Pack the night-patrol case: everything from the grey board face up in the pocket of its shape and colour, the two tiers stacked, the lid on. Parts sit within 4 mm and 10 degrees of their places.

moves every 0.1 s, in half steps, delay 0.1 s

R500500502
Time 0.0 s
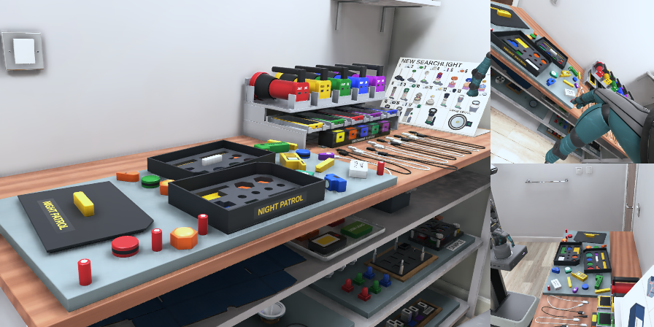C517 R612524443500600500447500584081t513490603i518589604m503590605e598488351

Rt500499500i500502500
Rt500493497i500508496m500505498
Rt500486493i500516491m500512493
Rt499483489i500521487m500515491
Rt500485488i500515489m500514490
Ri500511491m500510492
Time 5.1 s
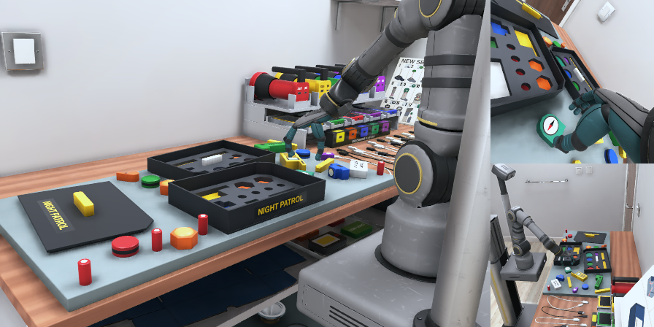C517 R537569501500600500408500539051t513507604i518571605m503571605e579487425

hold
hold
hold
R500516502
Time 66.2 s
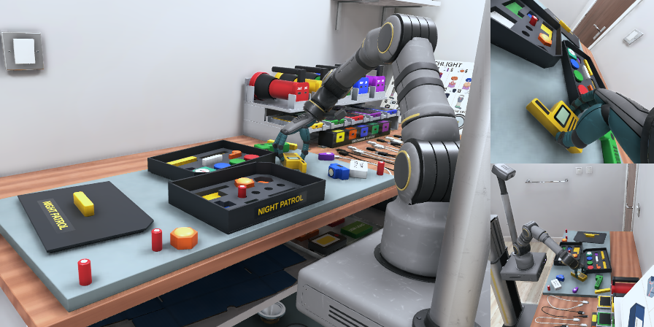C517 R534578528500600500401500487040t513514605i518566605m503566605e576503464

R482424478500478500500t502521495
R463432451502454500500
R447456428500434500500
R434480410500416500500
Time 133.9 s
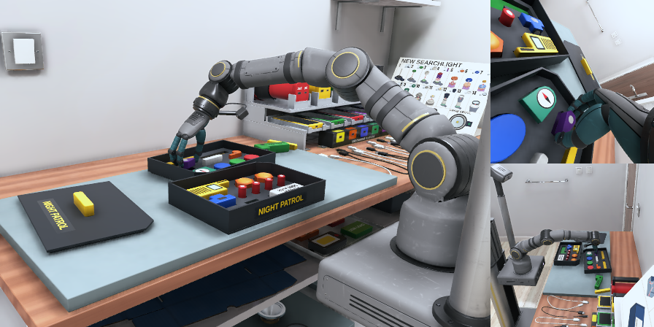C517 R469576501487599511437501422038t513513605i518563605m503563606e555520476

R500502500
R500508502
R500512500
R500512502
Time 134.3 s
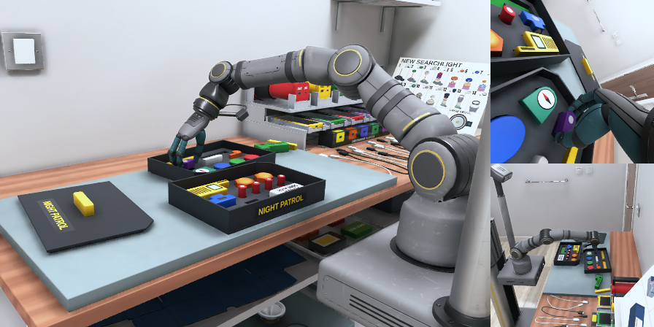C517 R469576500486598513437501423038t513513605i518563605m503563606e556520476

R502510502
R502506502
hold
hold
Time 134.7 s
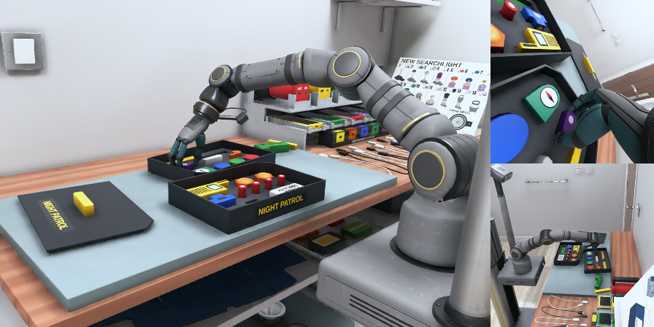C517 R469578500486598512437501423038t513513605i518563605m503563606e556520476

R502502502500498500500t500509499i499495499m501496499
Rt500501500i500499500m500499500
Rt500499500i500501500m500501500
R500500500t500499500i500502500m500502500
Rt500498500i500503500m500502500
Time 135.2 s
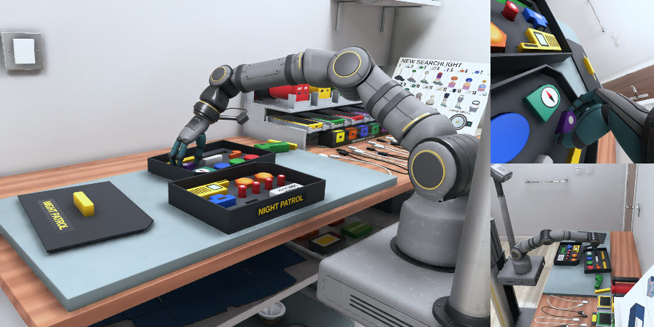C517 R469578500486598512437501422041t513511605i518564605m503564606e556520476

R500498500t500498500i500503500m500503500
R502484504t500498500i501503500
R507468509500502498500t500504500i500498501m500497500
R518452524498510496500i500498500m500498499
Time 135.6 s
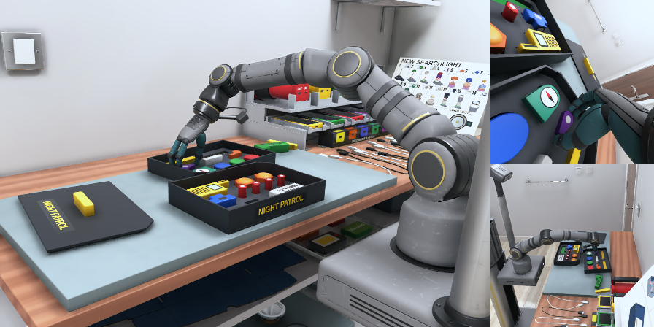C517 R470577501486598512437501422046t513509605i518567605m503567606e556520476

R534450543493520493500t500510499i500494500m500496499
R556462569489532491500t500504500i500498500
R574480586485542489500t500504500i500497500m500498500
R581494591483544487500t500499500i500501500m500500501
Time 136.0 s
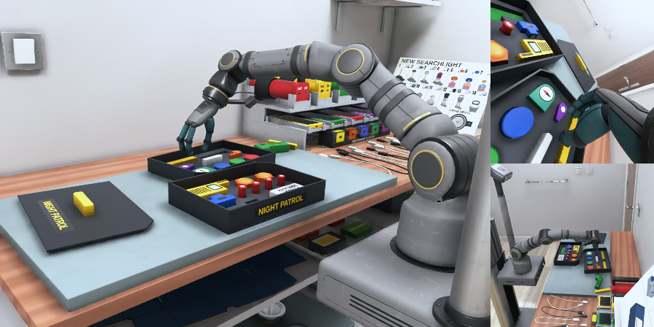C517 R476570509492599510428501431034t513516604i518562605m503563605e558519476

R576498584483540489500
R554500567487530491500
R533500553491522495500
R513500533
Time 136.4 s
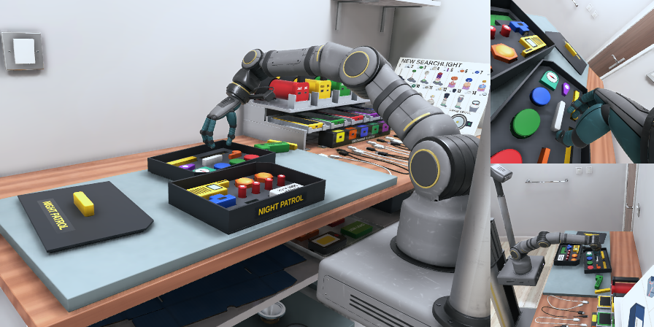C517 R488569522499600501414500449036t513515604i518563605m503564606e563520480

hold
R500500504
R500500500500500500500
hold
hold
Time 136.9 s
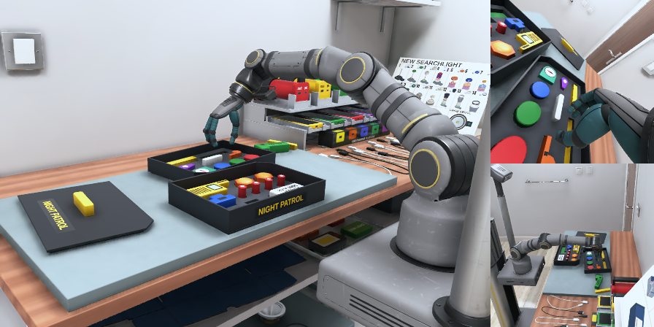C517 R489570525500600500412500452036t513515604i518563605m503564606e562523482

hold
hold
R500498498
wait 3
B500499500
B500491500
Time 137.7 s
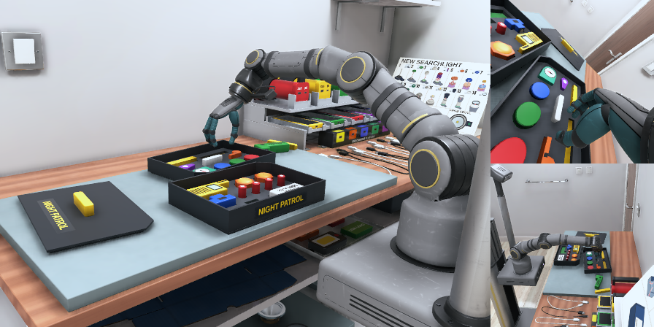C517 R489569525500600500412500452036t513515604i518563605m503564606e562523481

B500477500
B500461499
B500448499
B500441499
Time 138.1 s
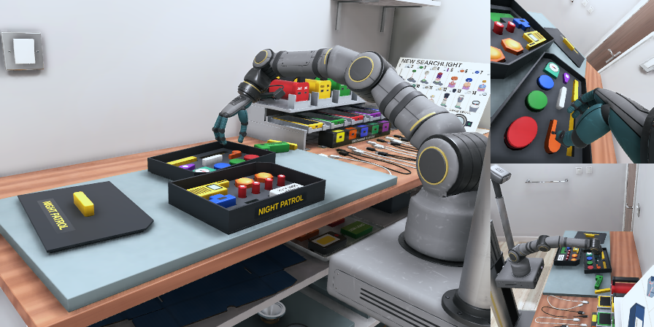C517 R497569532500600500412500452036t513515604i518563605m503564606e568523487

B500441499
B500448499
B500459499
B500474500
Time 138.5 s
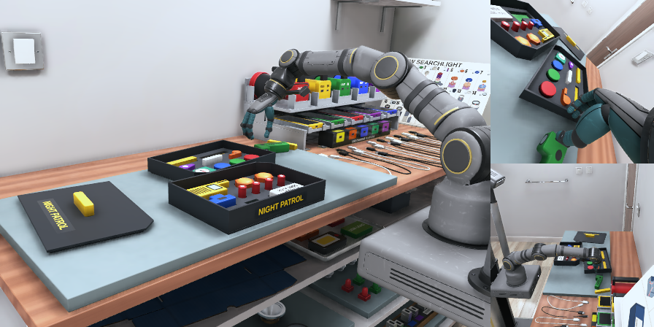C517 R514569548500600500412500452036t513515604i518563605m503564606e585523503

hold
hold
hold
hold
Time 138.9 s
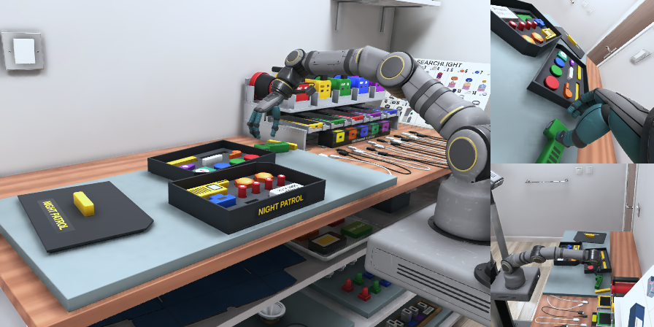C517 R516569551500600500412500452036t513515604i518563605m503564606e590523507

hold
hold
hold
R500514502
R502528502
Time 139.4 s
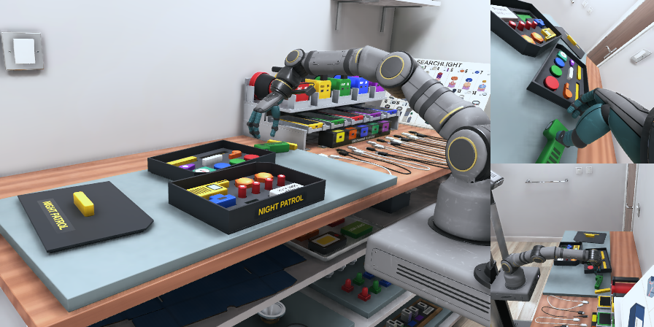C517 R516569551500600500412500452036t513515604i518563605m503564606e590523507

R502538502
R502538502
R500532502
R500528500t500503500i500497500m500496499
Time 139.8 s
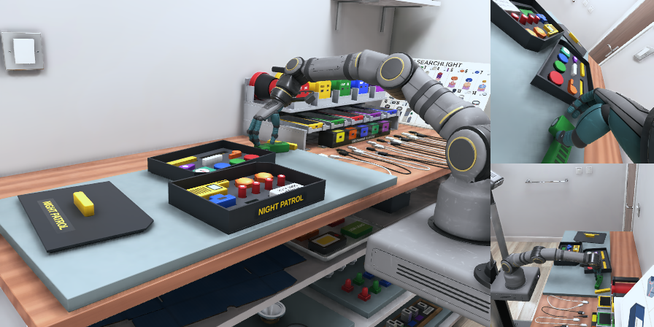C517 R517576551500600500412500452036t513515604i518563605m503564606e590524508

R500522500t500505500i500495500m500494499
R500516500
Rt500504500i500495500m500495500
Ri500498500m500499500
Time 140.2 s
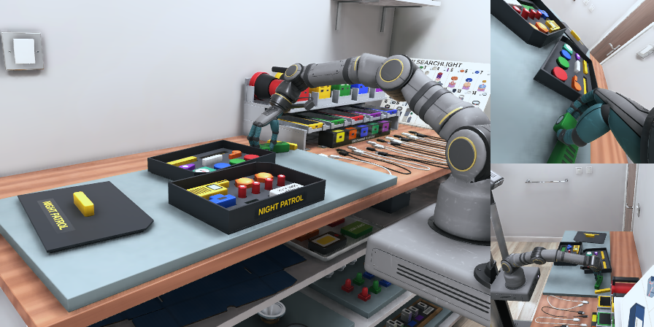C517 R517579551500600500412500452029t513518605i518560605m503559605e590525509

Rt501511497i500493498m500497499
Rt501519495i499489497m500495498
Rt502522494i499487496m500493498
R502498500500502500500i499486496m501492498
R501486494500506500500t502521494
R499468484500514500500
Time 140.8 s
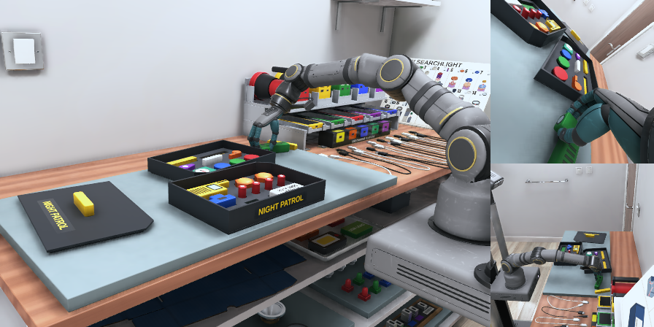C517 R517579551500600500412500453026t513520604i517558605m503559605e590524509

R495440462500532500500
R492422436500554500500
R492430410502574500500
R492452392502588500500
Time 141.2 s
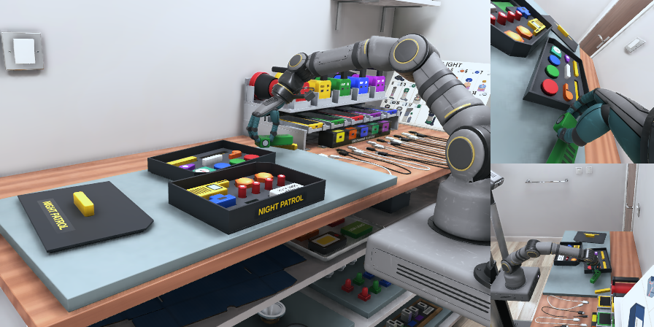C517 R515570544500600500404500473026t513520604i517558605m504558605e595513503

R494478386502594498500
R494494386500596498500
R494498392500592498500
R493500400500586500500
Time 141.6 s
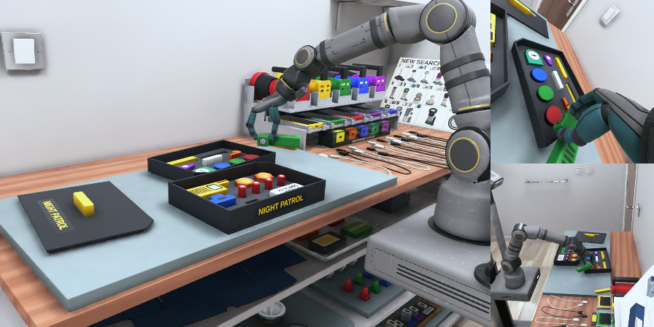C517 R514566525502600501404501528026t513520604i517558605m504558605e600494479

R491498404500580500500
R490498407500580500500e494492438
R489498405500582498500e486498453
R489496399502590498500
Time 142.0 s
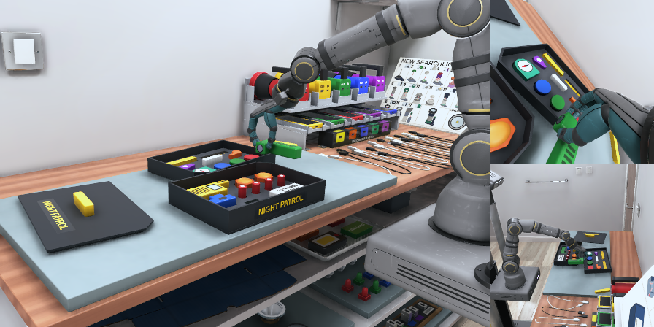C517 R513566508503600500428502570026t513520604i517558605m504558605e600490464

R488496393502594498500
R488498389502598498500
R488498387500600498500
R490500386500600498500
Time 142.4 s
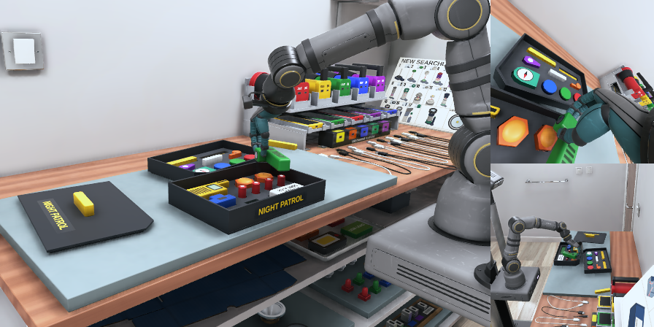C517 R511565489503600499476502597026t513520604i517558605m504558605e594491458

R490500386500598498500
R492502384498598498500
R492504386498596498500
R493520396496588498500
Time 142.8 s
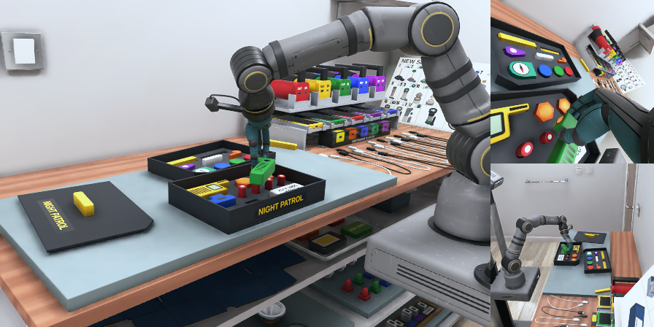C517 R509565469503600497534502594026t513520604i517558605m504558605e580498453

R494536412496576498500
R495546440496554498500
R497542464498532498500
R499528486498514498500
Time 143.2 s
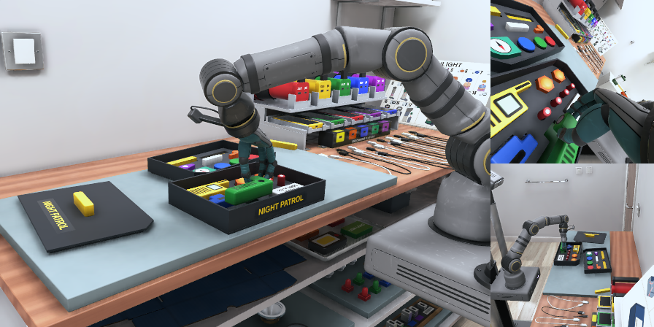C517 R508571454502600495570502571026t513520604i517558605m504558605e568509449

hold
hold
hold
hold
hold
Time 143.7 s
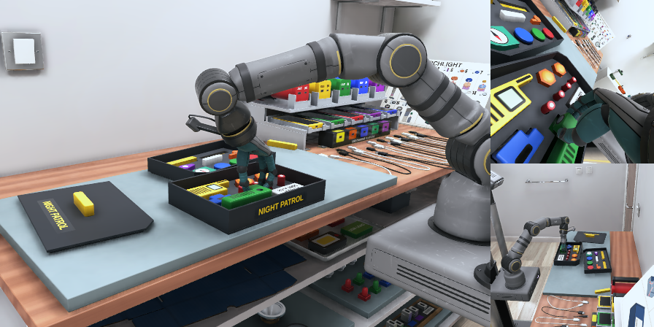C517 R508574453502600495573502569026t513520604i517558605m504558605e566511448

hold
R502498504
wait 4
R500498502502500502500
R500498502508500503500
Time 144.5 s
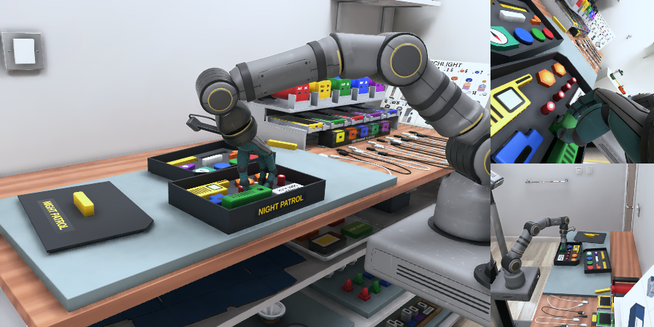C517 R508574453502600494573502569026t513520604i517558605m504558605e566511448

R502498502508500503500
R502498502
R502500502
R500506502
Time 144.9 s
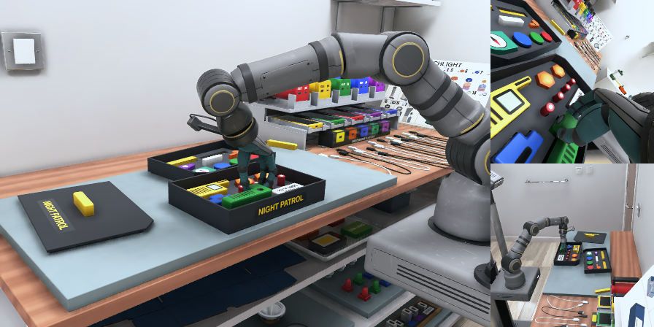C517 R508573454501600498573500569026t513520604i517558605m504558605e566511448

R500510502
R500512502
R502512502
R502510502
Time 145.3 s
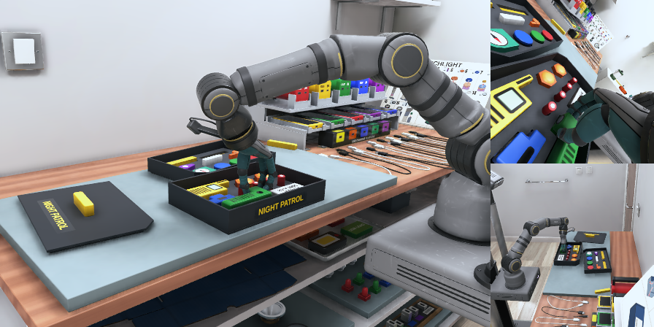C517 R508575454501600499573500569026t513520604i517558605m504558605e566511447

R500498502
R500498502
hold
hold
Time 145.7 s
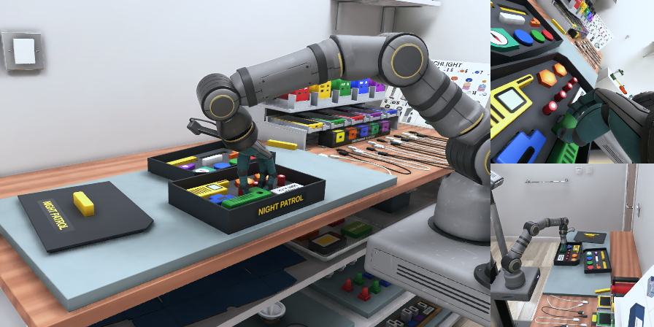C517 R508575454501600498573500569026t513520604i517558605m504558605e566511447

hold
hold
R500496500
R500492500
R500492500502500500500i500487497m499492497
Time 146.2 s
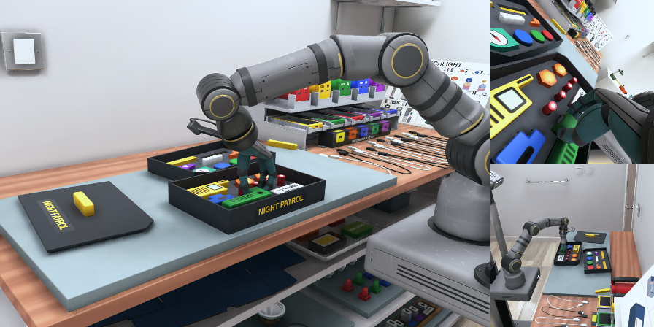C517 R508575454501600498573500569026t513520604i517558605m504558605e566511447

R502494502
R502496502502498502500
R502498502502498502500
hold
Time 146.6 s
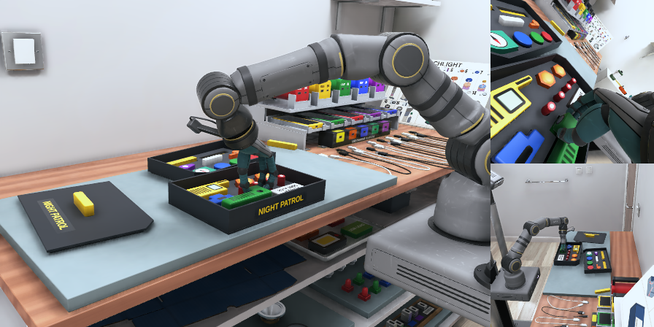C517 R508574454501600500572500569026t513520604i518558605m503558605e566511447

hold
hold
R500500502502500500500
R500500502502498502500
hold
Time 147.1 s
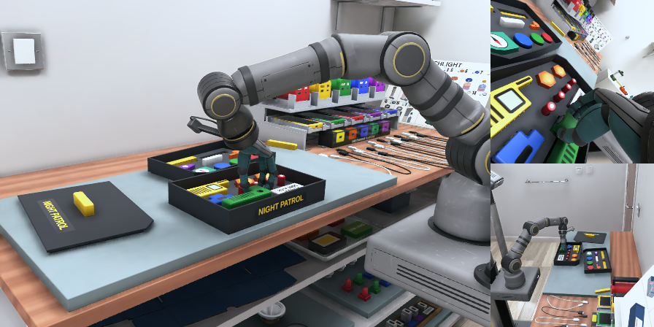C517 R508574454500600501572499569026t513520604i518558605m502558605e566511447

R502500502
R502504502
R502508502
R502510502
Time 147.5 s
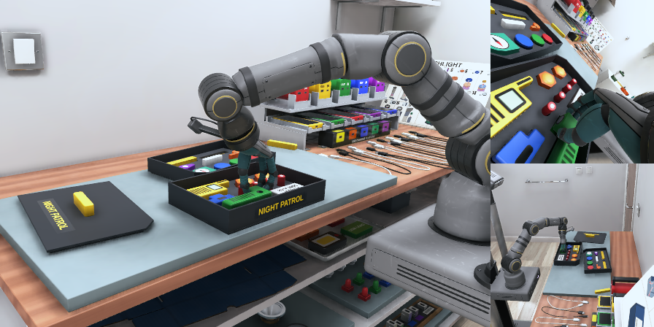C517 R508575454499600502571499570026t513520604i518558605m502558605e567510447

R502510502
R500498502
hold
hold
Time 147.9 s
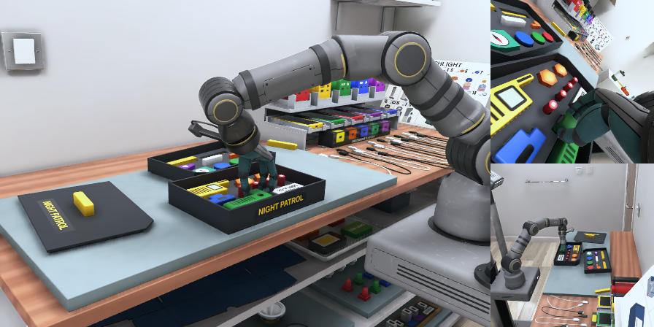C517 R508576454499600501571499570026t513520604i518558605m502558605e567511447

hold
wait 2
R500494502
R500490502
R500490502
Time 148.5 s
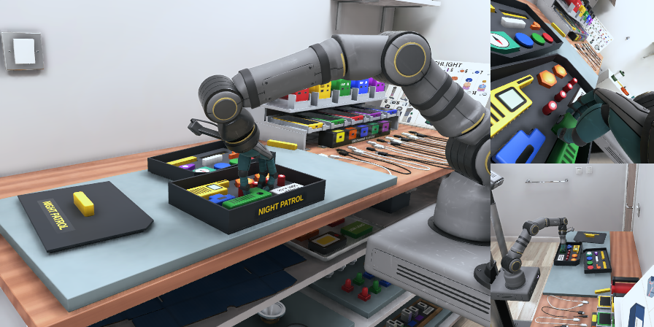C517 R508575454499600501571499570026t513520604i518558605m502558605e567510447

hold
Rt501521493
hold
hold
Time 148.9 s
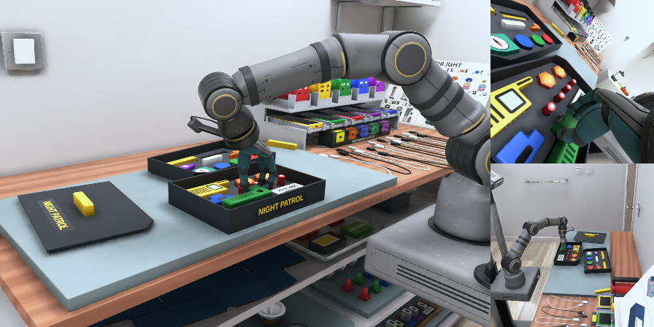C517 R508574454499600501571499570026t513520604i518558605m502558605e567510447

hold
R502500502
R502502502
R502506502
R502508502500500502500
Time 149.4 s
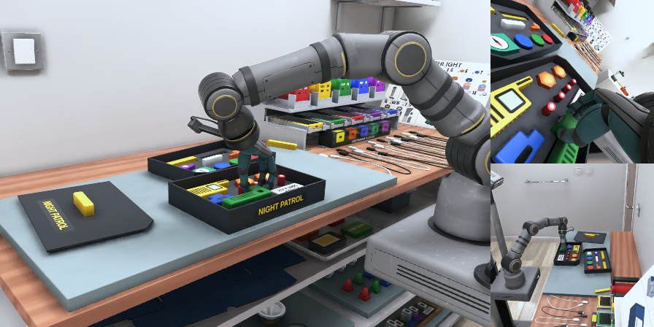C517 R508574454499600501571499570026t513520604i518558605m502558605e567510447

R502510502
R502510502
R500510502
R500510502
